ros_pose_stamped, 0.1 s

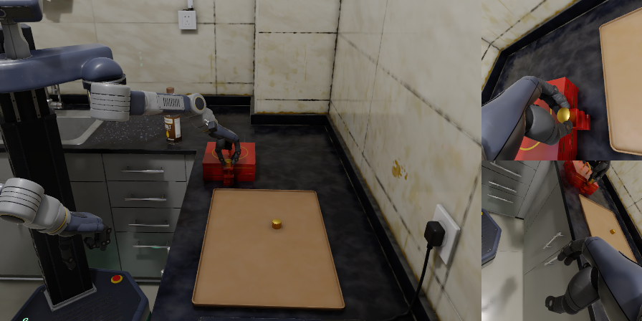R 509 -30 91, 0 0 -100, -34 94 0, 63, tips 15 8 124, 24 85 125, 7 85 125, -10 40 66, -21 39 60. L 314 507 87, 0 -1 -100, -20 -98 1, 16, tips 15 -32 124, 24 -64 125, 5 -63 125, -10 -40 58, -21 -40 53. Base. Camera 1284 -181 684, -71 54 -45, 61 79 0
right_pose: {position: {x: 0.5091, y: -0.0299, z: 0.0912}, orientation: {x: 0.171, y: -0.985, z: -0.001, w: 0.002}}
right_gripper: {position: 0.0627}
right_thumb: {thumb_x: 0.0146, thumb_y: 0.0075, thumb_z: 0.1244}
right_index: {index_x: 0.0242, index_y: 0.0852, index_z: 0.1254}
right_middle: {middle_x: 0.0066, middle_y: 0.0852, middle_z: 0.1253}
right_ring: {ring_x: -0.0096, ring_y: 0.0404, ring_z: 0.0663}
right_little: {little_x: -0.0214, little_y: 0.0393, little_z: 0.0598}
left_pose: {position: {x: 0.3141, y: 0.5074, z: 0.0869}, orientation: {x: 0.995, y: -0.099, z: 0.001, w: 0.003}}
left_gripper: {position: 0.0161}
left_thumb: {thumb_x: 0.0154, thumb_y: -0.0321, thumb_z: 0.1238}
left_index: {index_x: 0.0239, index_y: -0.0636, index_z: 0.1251}
left_middle: {middle_x: 0.0051, middle_y: -0.0627, middle_z: 0.1252}
left_ring: {ring_x: -0.0095, ring_y: -0.0401, ring_z: 0.0584}
left_little: {little_x: -0.0213, little_y: -0.0400, little_z: 0.0530}
base: {forward: 0.0000, left: 0.0000, turn_left: 0.000}

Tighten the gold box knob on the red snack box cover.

right_pose: {position: {x: 0.5097, y: -0.0300, z: 0.0907}, orientation: {x: 0.171, y: -0.985, z: -0.001, w: 0.002}}
right_thumb: {thumb_x: 0.0147, thumb_y: 0.0080, thumb_z: 0.1244}
right_index: {index_x: 0.0242, index_y: 0.0846, index_z: 0.1255}
right_middle: {middle_x: 0.0065, middle_y: 0.0854, middle_z: 0.1254}
right_little: {little_x: -0.0213, little_y: 0.0394, little_z: 0.0595}
left_pose: {position: {x: 0.3153, y: 0.5076, z: 0.0874}, orientation: {x: 0.966, y: -0.258, z: 0.000, w: 0.003}}
left_gripper: {position: 0.0013}
left_thumb: {thumb_x: 0.0179, thumb_y: -0.0593, thumb_z: 0.1122}
left_index: {index_x: 0.0216, index_y: -0.0507, index_z: 0.1202}
left_middle: {middle_x: 0.0056, middle_y: -0.0483, middle_z: 0.1186}
left_ring: {ring_x: -0.0096, ring_y: -0.0400, ring_z: 0.0583}
left_little: {little_x: -0.0211, little_y: -0.0406, little_z: 0.0521}
base: {forward: 0.0001, left: 0.0000, turn_left: 0.000}
